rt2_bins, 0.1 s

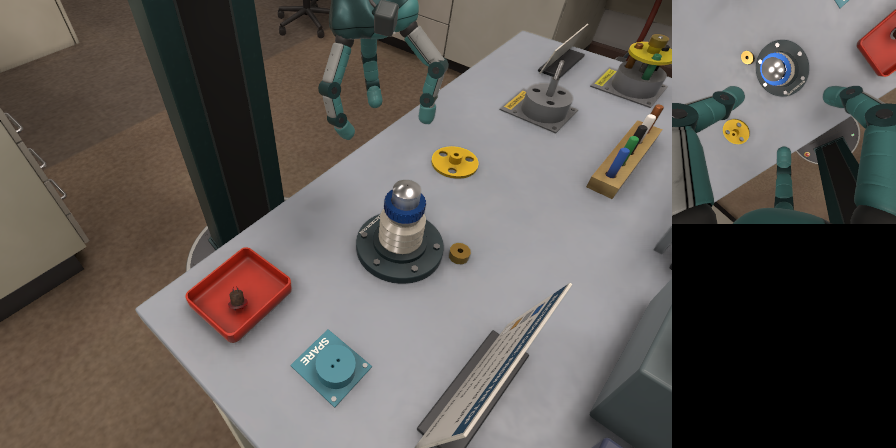R 498 -35 204, 26 -3 -96, -85 -47 -22, 90, tips 0 -53 152, 46 26 152, -46 27 152. Base. Camera 831 -360 516, -53 40 -74, 62 79 -2

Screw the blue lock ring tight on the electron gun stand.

0 122 128 131 127 124 129 99 128 128 128 128 128 128 128 128 128 128 128 128
